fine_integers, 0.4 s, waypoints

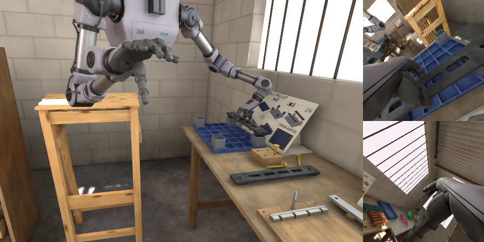R 484 -289 425, 83 -6 -56, 56 16 81, 96, tips 15 -12 123, 26 105 124, 5 106 125, -16 106 122, -40 102 103. L 242 553 103, 1 0 -100, 50 87 0, 52, tips 14 -14 124, 24 -81 125, 5 -81 126, -12 -43 56, -28 -40 50. Base. Camera 851 -569 482, -68 66 -31, 69 72 3
48448,-28865,42494,14900,17028,7291,9600,1502,-1203,12307,2592,10548,12442,500,10626,12528,-1611,10624,12172,-3973,10205,10317,24167,55336,10261,8110,30205,-6,5194,1449,-1380,12444,2354,-8065,12541,500,-8083,12559,-1176,-4269,5566,-2772,-4000,5048,0,0,0

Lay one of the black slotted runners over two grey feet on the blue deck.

48446,-28861,42494,14897,17028,7287,9600,1500,-1194,12310,2591,10539,12445,500,10616,12531,-1610,10615,12175,-3972,10200,10320,24096,55400,8522,8098,30156,106,3713,1789,-4683,11640,2258,-6405,12243,500,-6310,12053,-1166,-4273,5558,-2731,-3928,5094,6,-7,0
